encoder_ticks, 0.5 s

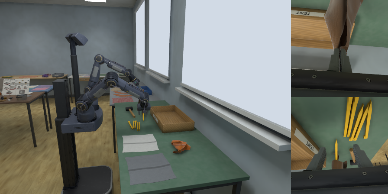R joints 18 45 19 83 3 53 -94, 548 -141 150, 3 58 -81, -100 4 0, 60. L joints -33 22 -28 98 -25 29 23, 580 181 302, 60 -1 -80, 0 100 -1, 2. Torso joints 594. Base. Camera 312 -1622 688, 17 95 -25, 99 -17 0
2253,2557,2259,2997,2086,2652,973,60,1668,2299,1734,3166,1761,2379,2305,2,594,0,0,2048

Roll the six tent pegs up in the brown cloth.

2111,2574,2191,2955,1993,2668,1086,60,1814,2334,1782,3151,1832,2365,2186,6,594,0,0,2048
